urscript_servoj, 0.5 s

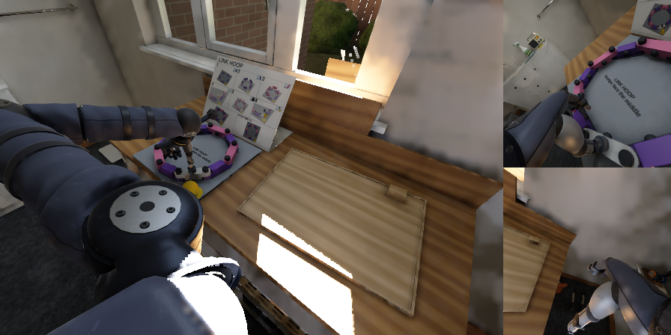R joints 111 36 -79 112 79 -96 74, 500 -97 1061, 0 0 -100, 100 0 0, 96, tips 15 -12 123, 21 106 124, 4 106 125, -13 107 122, -28 104 102. L joints 76 119 -96 118 52 -84 113, 211 653 805, 1 0 -100, 27 -96 0, 59, tips 15 -10 124, 24 -83 126, 6 -84 125, -10 -41 65, -22 -39 59. Torso joints 567. Head 56 43. Camera 97 68 1284, 41 60 -68, 83 -56 0
servoj([1.9426, 0.6294, -1.3874, 1.9491, 1.3734, -1.6700, 1.2903]) # right
rq_move(0) # right
set_thumb([0.015, -0.012, 0.123]) # right
set_index([0.021, 0.106, 0.124]) # right
set_middle([0.004, 0.106, 0.125]) # right
set_ring([-0.013, 0.107, 0.122]) # right
set_little([-0.028, 0.104, 0.102]) # right
servoj([1.3338, 2.0795, -1.6671, 2.0610, 0.9019, -1.4575, 1.9679]) # left
rq_move(99) # left
set_thumb([0.015, -0.010, 0.124]) # left
set_index([0.024, -0.083, 0.126]) # left
set_middle([0.006, -0.084, 0.125]) # left
set_ring([-0.010, -0.041, 0.065]) # left
set_little([-0.022, -0.039, 0.059]) # left
set_torso([0.567])
set_head([0.9735, 0.7543])

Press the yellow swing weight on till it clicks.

servoj([1.9434, 0.6212, -1.3890, 1.9427, 1.3727, -1.6715, 1.2910]) # right
servoj([1.3266, 2.0660, -1.7013, 2.0475, 0.8853, -1.4285, 1.9905]) # left
rq_move(100) # left
set_thumb([0.014, -0.010, 0.124]) # left
set_index([0.024, -0.084, 0.126]) # left
set_little([-0.021, -0.039, 0.059]) # left
set_head([0.9706, 0.7551])
